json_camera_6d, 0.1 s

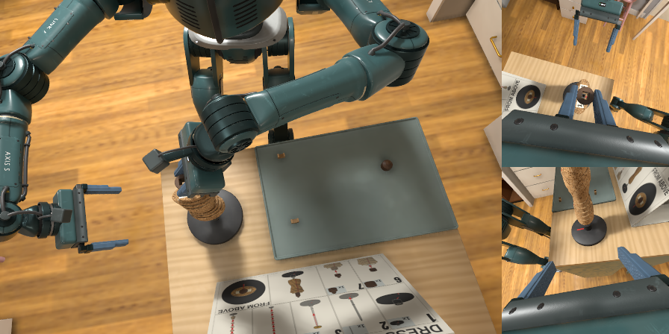R -292 108 750, 74 4 67, 25 91 -34, 110. L -123 27 614, -45 40 80, -21 -92 34, 28. Base. Camera 900, -9 -33 -94
{"right": {"position": [-0.292, 0.108, 0.750], "rotation": [0.624, -0.419, -0.659, 0.252, 0.907, -0.337], "gripper": 0.110}, "left": {"position": [-0.123, 0.027, 0.614], "rotation": [-0.866, 0.013, -0.500, -0.209, -0.917, 0.339], "gripper": 0.028}, "base": [0.000, 0.000, 0.000]}

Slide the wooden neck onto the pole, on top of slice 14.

{"right": {"position": [-0.292, 0.108, 0.750], "rotation": [0.624, -0.419, -0.659, 0.252, 0.907, -0.337], "gripper": 0.110}, "left": {"position": [-0.122, 0.030, 0.624], "rotation": [-0.866, 0.013, -0.500, -0.210, -0.917, 0.339], "gripper": 0.022}, "base": [0.000, 0.000, 0.000]}
